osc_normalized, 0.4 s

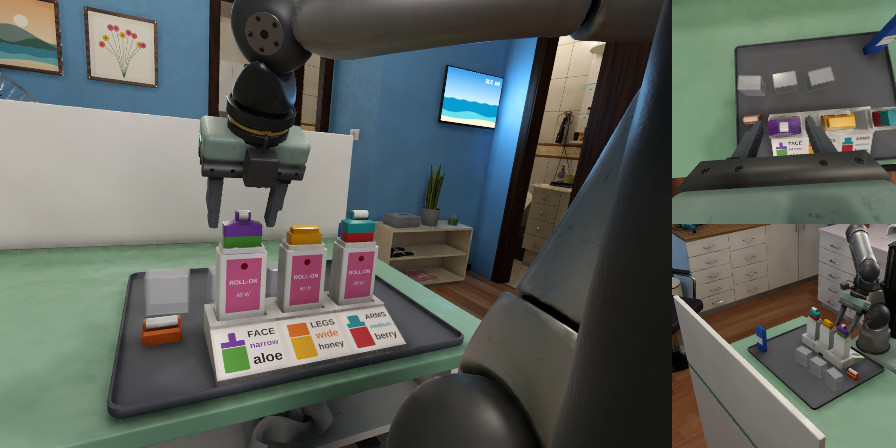R 365 29 177, 47 -10 -88, -21 -98 0, 60. Base. Camera -59 220 277, 76 -61 -22, -61 -79 9

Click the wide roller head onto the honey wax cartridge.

[0.052, 0.107, 0.313, 0.000, 0.000, 0.000, -0.09, 0.000, 0.000, 0.000]
